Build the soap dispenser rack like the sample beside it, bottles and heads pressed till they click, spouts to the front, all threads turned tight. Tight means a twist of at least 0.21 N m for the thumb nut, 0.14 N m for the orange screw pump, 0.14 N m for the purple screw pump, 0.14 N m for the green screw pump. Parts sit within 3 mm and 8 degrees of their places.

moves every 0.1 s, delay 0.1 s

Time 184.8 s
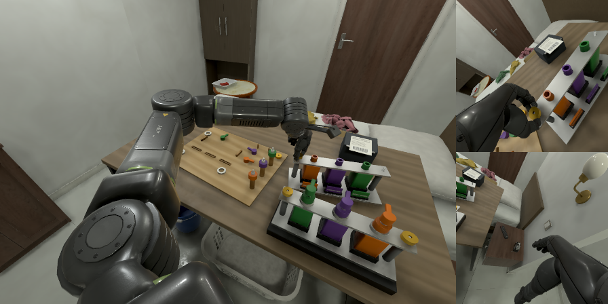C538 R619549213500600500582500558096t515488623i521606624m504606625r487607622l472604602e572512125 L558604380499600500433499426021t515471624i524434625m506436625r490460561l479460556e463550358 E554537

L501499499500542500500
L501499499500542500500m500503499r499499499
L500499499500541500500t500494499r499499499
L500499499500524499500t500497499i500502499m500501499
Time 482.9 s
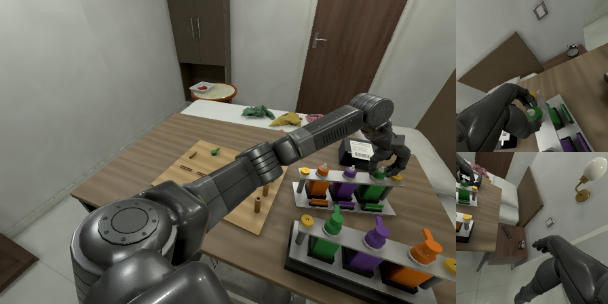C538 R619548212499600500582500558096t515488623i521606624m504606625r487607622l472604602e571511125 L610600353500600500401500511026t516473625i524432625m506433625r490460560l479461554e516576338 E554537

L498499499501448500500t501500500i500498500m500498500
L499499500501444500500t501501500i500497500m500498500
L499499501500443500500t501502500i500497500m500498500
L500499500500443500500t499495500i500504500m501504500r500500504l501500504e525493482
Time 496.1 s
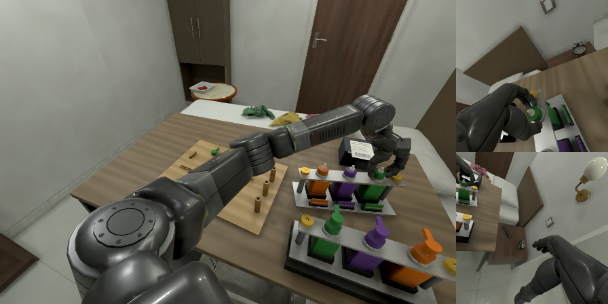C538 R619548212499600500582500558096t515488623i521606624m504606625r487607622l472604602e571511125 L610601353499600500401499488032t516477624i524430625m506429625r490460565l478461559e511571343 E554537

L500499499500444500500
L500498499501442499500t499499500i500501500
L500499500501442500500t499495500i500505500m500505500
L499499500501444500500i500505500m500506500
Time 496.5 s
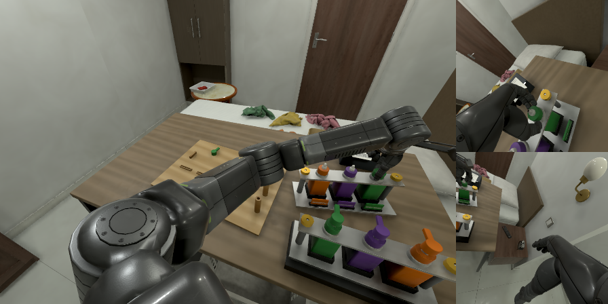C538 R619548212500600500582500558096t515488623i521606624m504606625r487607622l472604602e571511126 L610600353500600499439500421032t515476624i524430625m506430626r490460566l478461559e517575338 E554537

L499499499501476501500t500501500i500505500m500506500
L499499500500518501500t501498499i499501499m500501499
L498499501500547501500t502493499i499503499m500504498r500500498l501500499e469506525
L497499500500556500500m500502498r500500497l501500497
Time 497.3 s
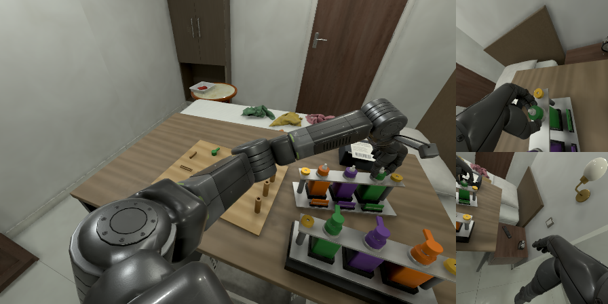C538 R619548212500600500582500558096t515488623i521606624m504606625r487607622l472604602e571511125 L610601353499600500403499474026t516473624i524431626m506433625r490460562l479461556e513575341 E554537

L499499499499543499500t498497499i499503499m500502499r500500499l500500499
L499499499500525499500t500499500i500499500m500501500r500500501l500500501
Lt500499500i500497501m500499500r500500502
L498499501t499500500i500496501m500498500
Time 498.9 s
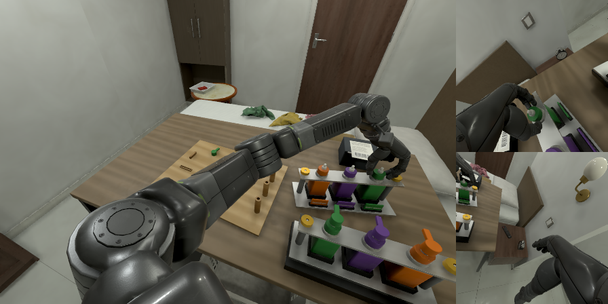C538 R619548213499600500582500558096t515488623i521606624m504606625r487607622l472604602e571511126 L610601352500600500402500522034t516477624i524429626m506429625r490460566l479461559e515571341 E554537

L499499501500473500500
L499499500500461500500
L499499500500454500500
L499499500500453499500
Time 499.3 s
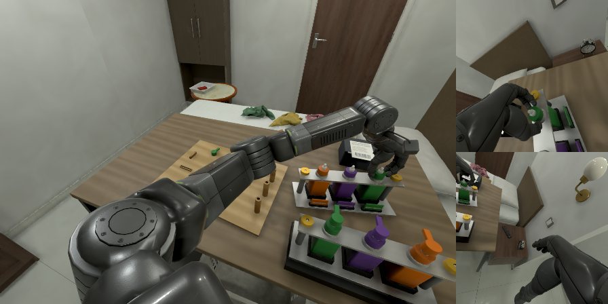C538 R619548213499600500582500558096t515488623i521606624m504606625r487607622l472604602e571511125 L610601353499600500402499480034t516477624i524429626m506429625r490460566l479461559e512573342 E554537

L499498500500466499500
hold
L499499500500497500500
Lt499499500i500503499m500501500
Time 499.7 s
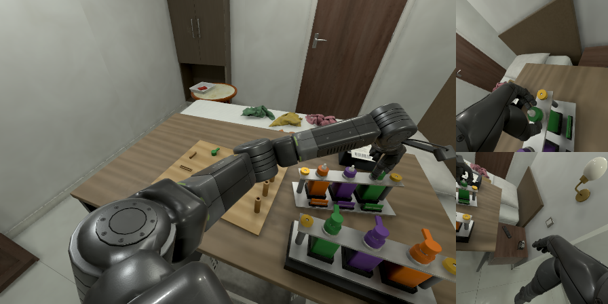C538 R619548213499600500582500558096t515488623i521606624m504606625r487607622l472604602e571511126 L610601353500600500417500445034t516477624i524429626m506429625r490460566l479461559e513574341 E554537

Lt499495500i500507499m500505500
Li500506500
Lt500498500i500504500m500505500
Li500501500m500501500
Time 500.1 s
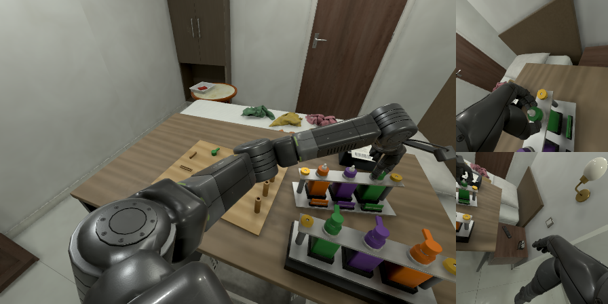C538 R619548213499600500582500558096t515488623i521606624m504606625r487607622l472604602e571511126 L610601353500600500417500444027t515475625i524433626m506433626r490460566l479461559e513574341 E554537

Lt501491498i499504499m500503499r500499499l500500499
Lt501484496i499506498m500506497r500500497l501500497
Lt502481495i499508498m500507497
L499499501500501500500r500500497l501499497
L499499501500512500500i499509497m500508497r500500497
L499499501500527500500r500500497l500500498e493496507
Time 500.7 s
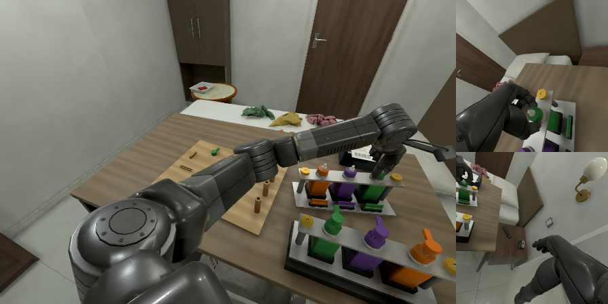C538 R619548213499600500582500558096t515488623i521606624m504606625r487607622l472604602e571511126 L610601353500600500417500445025t515474624i524434625m506434625r490460563l479461556e514574341 E554537

L499499500499536500500r500500497l500500498
L499499499499539500500t498483495m500506498r500500497l500500498
L499499499500539499500
L499499499500538499500t495486496i499509498m500505498l500500498
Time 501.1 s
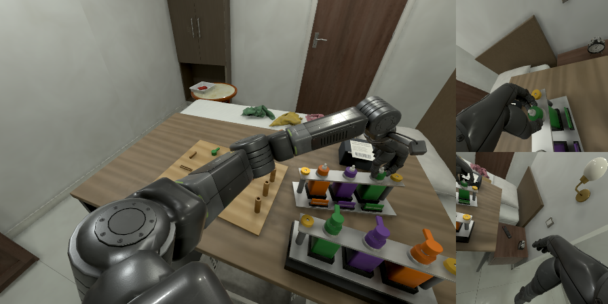C538 R619548212499600500582500558096t515488623i521606624m504606625r487607622l472604602e571511125 L610601353499600500401499486024t520473624i524433625m506435625r491460559l479460553e512573342 E554537

L499499499500527499500t497494499i499503500m500502500l500499500
L499499499500513500500t499501500i500499500m500499500r500500501l500500501
L499499500t499501500i500498500
Lt499502500i500497500m500498500
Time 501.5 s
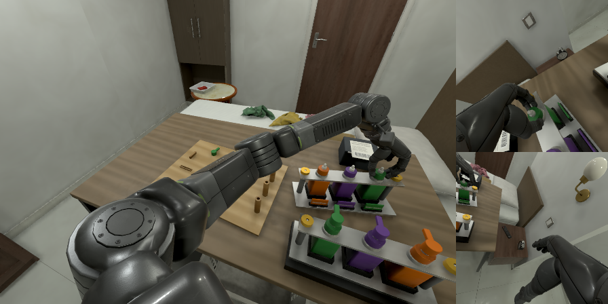C538 R619548212499600500582500558096t515488623i521606624m504606625r487607622l472604602e571511126 L610601352500600500403500522025t521474624i524433625m505434625r491460558l479460553e515570341 E554537

Lt499502500i500497500m500498500
Lt499503500i500496500m500496500
Lt499503500i500498500
Lt498502500i500499500m501497500r500500502l500500502
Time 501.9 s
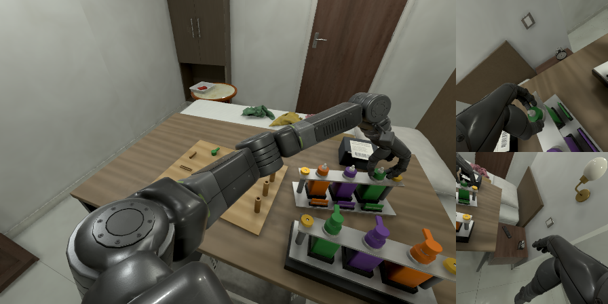C538 R619548212499600500582500558096t515488623i521606624m504606625r487607622l472604602e571511126 L610601353500600500403500523032t521477624i524429625m505432625r491460559l479460553e515570341 E554537

Lt497501500i500499500m501498500l500501504
Lt496501500m501498500
Lr500500502l501501503
hold
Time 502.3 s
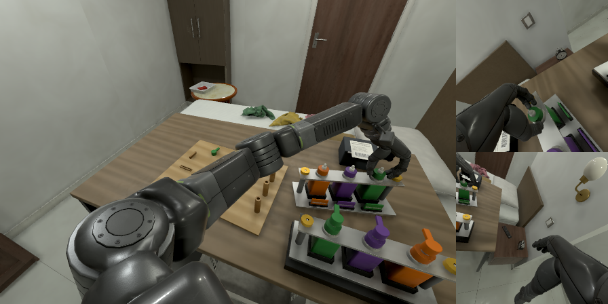C538 R619548212499600500582500558096t515488623i521606624m504606625r487607622l472604602e571511126 L610601353500600500403500523036t518479624i524427625m506428625r491460561l478461557e515570341 E554537

Lt499500500r500500502l500500502
Lt499500500r500500502
hold
L498499500500493500500r499500502
L498499500500476500500
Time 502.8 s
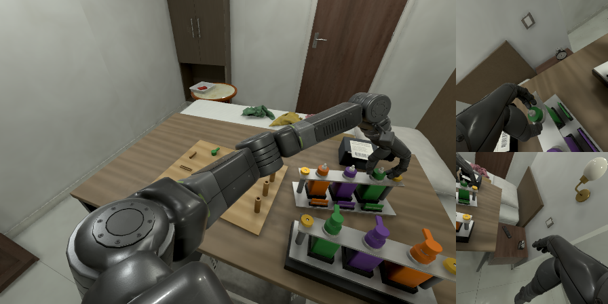C538 R619548212499600500582500558096t515488623i521606624m504606625r487607622l472604602e571511126 L610601353500600500402500522037t515479624i524427625m506428625r491460564l478461559e515570341 E554537

L498499500500461500500
L499499500500454499500r500499501
L499499500500454499500
L499499500500453500500
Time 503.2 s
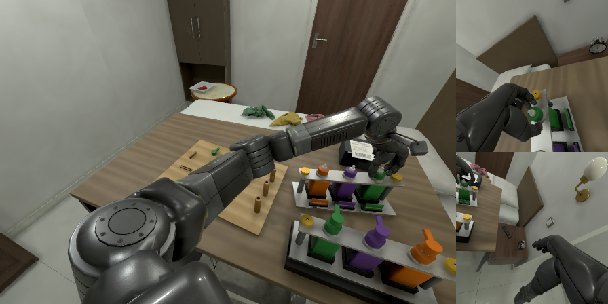C538 R619548212499600500582500558096t515488623i521606624m504606625r487607622l472604602e571511125 L610601353500600500405500470037t515479624i524427625m506427625r490460566l478461559e511573342 E554537

L500499500500459500500
L500498500500476500500
L499499501500492500500
L498499501
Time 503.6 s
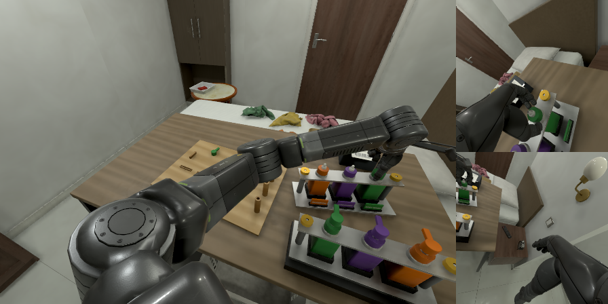C538 R619548213499600500582500558096t515488623i521606624m504606625r487607622l472604602e570511126 L610601353500600500428500431037t515479624i524427625m506427625r490460566l478461559e515573340 E554537

Lt500495500i500504500m500504500
Li500505500
Lt500495500i500505500m500504500
Lt500501500i500505500m500504500
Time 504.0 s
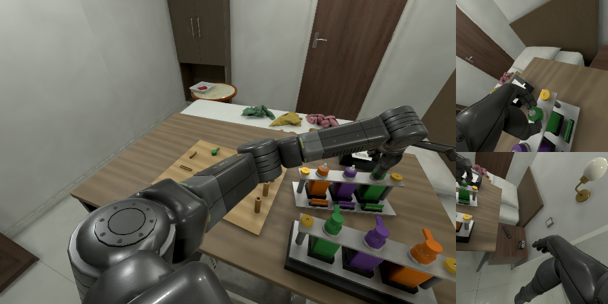C538 R619548213500600500582500558096t515488623i521606624m504606625r487607622l472604602e571511126 L610601353500600500428500431031t515476625i524430625m506430625r490460566l478461559e516573339 E554537

Lt500501500i500505500m500504501
Li500501500m500504501
Lt500493499i499503499m500501499r500500499
Lt501486497i499505498m500503497r500500497l501499498
Lt501485496i499506498m500504497
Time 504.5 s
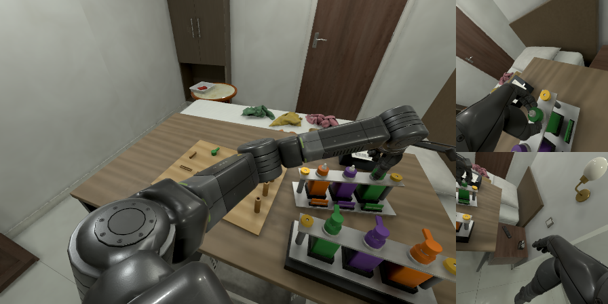C538 R619548212499600500582500558096t515488623i521606624m504606625r487607622l472604602e571511125 L610601353500600500428500431028t515476625i524434626m506434626r490460566l478461559e516573339 E554537

Lt501488497r500500497l501499497
L499499501500506500500t501488497i499507498m500506498r500500497
L499499501500520500500i499508498l500500498e490497508
L499499500500532500500t501487497r500500497l500500498
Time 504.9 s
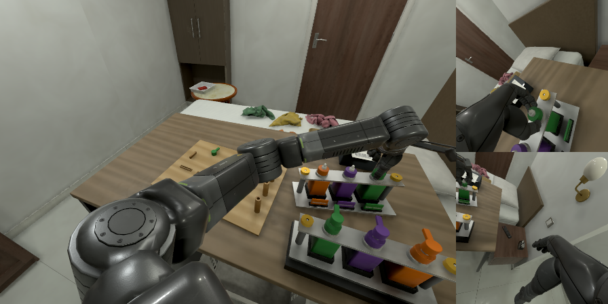C538 R619548212499600500582500558096t515488623i521606624m504606625r487607622l472604602e571511126 L610601353500600500426500433026t515474624i524434625m506434624r490460562l479460556e515573340 E554537

L499498500500537500500t499485496i499508498l500500498
L499499499500539500500t497484496i499510498m500505499r500499497l500499498
L498499501500539499500t496484496r500499497l500499498
L499499501500534499500t496490498i499505499m500504499r500500499l500500499
